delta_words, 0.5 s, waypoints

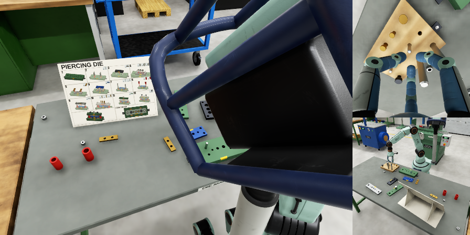R 454 637 616, -1 100 1, -50 -1 86, 21, tips 0 -19 147, 16 9 147, -16 9 147. Base. Camera 759, 2 73 69, 100 -3 0

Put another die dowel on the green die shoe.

R right 7 down 32 away 3 cw 1 tipright 1 close 1t500501500i500500500m500500500
